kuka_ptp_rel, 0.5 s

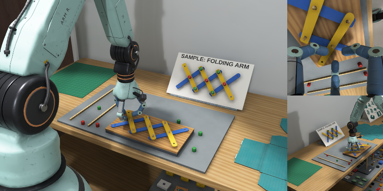R joints -3 31 120 0 23 -126, 405 22 54, 0 0 -100, -63 77 1, 30, tips 0 -23 133, 20 12 133, -20 11 133. Torso joints 292. Base. Camera -335 -472 618, 76 44 -47, 49 -87 -1

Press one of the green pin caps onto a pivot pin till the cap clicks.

PTP_REL {A1 -12.73, A2 3.64, A3 -9.84, A4 -2.93, A5 6.28, A6 20.35}
